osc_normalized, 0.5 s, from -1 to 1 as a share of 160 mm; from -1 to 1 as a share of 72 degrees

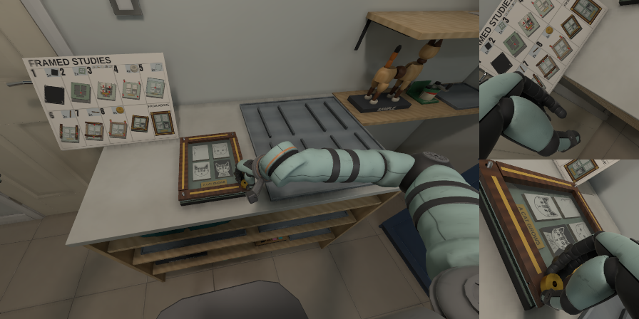R 422 -100 59, -1 1 -100, 91 41 0, 16, tips 11 25 104, 20 52 105, 5 55 105. L 436 443 177, 0 0 -100, -97 25 0, 11, tips 13 -23 104, 13 -56 105, 6 -36 62. Base. Head -12 42. Camera 139 -15 513, 63 -15 -76, -20 -98 3

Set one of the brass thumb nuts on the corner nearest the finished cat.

[0.010, 0.005, -0.002, -0.005, -0.008, -0.573, 0.97, 0.011, 0.001, -0.001, 0.000, 0.000, 0.000, 0.000, 0.000, 0.000, 0.000, 0.002, -0.001, 0.000, 0.000, 0.000, 0.75, 0.000, 0.000, 0.000, 0.000, 0.000, 0.000, 0.000, 0.000, 0.000, 0.000, 0.000, 0.000, 0.000, 0.000]
